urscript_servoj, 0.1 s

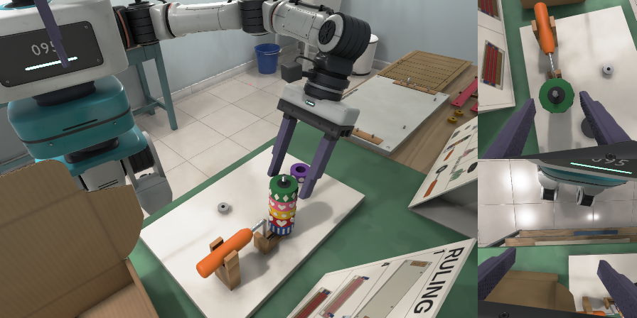R joints 141 22 -93 98 -40 98 -100, 301 -49 380, 0 0 -100, 0 100 0, 128. L joints 98 45 -94 59 115 -86 110, 587 294 161, 5 -39 -92, -99 -11 0, 70. Torso joints 344. Base. Camera 889 10 549, -67 39 -63, 54 84 -5
servoj([2.4684, 0.3766, -1.6188, 1.7187, -0.6993, 1.7160, -1.7511]) # right
rq_move(0) # right
servoj([1.7039, 0.7919, -1.6418, 1.0374, 2.0154, -1.4952, 1.9272]) # left
rq_move(116) # left
set_torso([0.344])
set_base([0.000, 0.000, 0.0000])

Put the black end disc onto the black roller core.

servoj([2.4692, 0.3763, -1.6183, 1.7167, -0.6986, 1.7177, -1.7517]) # right
servoj([1.7367, 0.8387, -1.6830, 1.0067, 2.0445, -1.5271, 1.8530]) # left
